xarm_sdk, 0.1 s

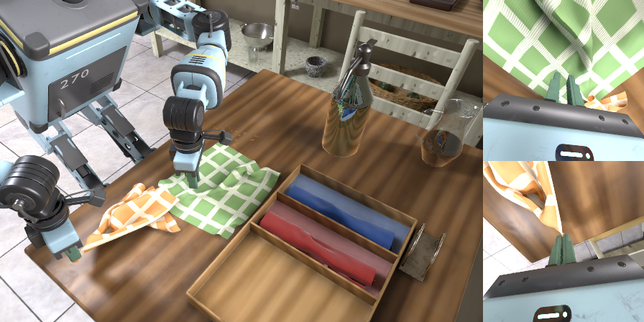R 525 -374 812, -1 0 -100, 96 -26 -1, 2. L 564 -64 776, 1 0 -100, 50 -87 0, 14. Base. Camera 1020 -472 1446, -43 56 -71, 80 60 0
right.set_servo_cartesian([525.0, -374.5, 811.9, -179.7, 0.4, 74.8])
right.set_gripper_position(12)
left.set_servo_cartesian([564.1, -64.0, 775.8, 179.8, -0.2, 29.8])
left.set_gripper_position(109)
base.move(0.0, 0.0, 0.0)

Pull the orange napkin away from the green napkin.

right.set_servo_cartesian([525.0, -374.4, 811.9, -179.6, 0.4, 74.8])
right.set_gripper_position(0)
left.set_servo_cartesian([564.1, -64.0, 772.8, 179.8, -0.2, 29.8])
